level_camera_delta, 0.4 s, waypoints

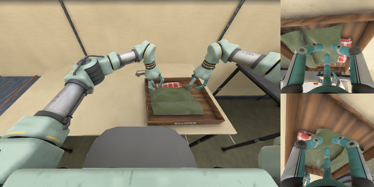R 354 448 439, -6 100 0, 0 0 -100, 30, tips 0 -22 147, 20 12 147, -20 12 146. L 101 449 438, 29 96 -8, -41 20 89, 28, tips 0 23 145, 19 -11 145, -19 -11 145. Base. Head 0 50. Camera 532, 0 77 64, 100 0 0

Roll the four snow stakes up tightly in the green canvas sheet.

R493519534500500505498t500500500i498499499m501500500 L497520532507492503506t500502502i503498502m497498502 B500500500 E497499
